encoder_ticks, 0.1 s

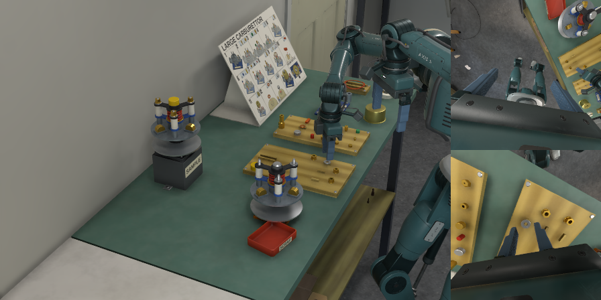R joints 54 76 -74 133 -109 82 65, 308 -286 60, 0 0 -100, 13 99 0, 35. L joints 133 32 -95 107 130 -97 76, 340 93 393, 0 0 -100, 0 -100 0, 110. Torso joints 432. Base. Camera 1136 1393 1198, -24 -82 -52, -96 29 -2
2662,2908,1209,3557,807,2982,2784,35,3559,2413,971,3262,3527,946,2909,110,432,0,0,2048

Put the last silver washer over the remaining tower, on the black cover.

2657,2906,1206,3553,800,2977,2784,35,3559,2413,971,3262,3527,946,2909,110,432,0,0,2048
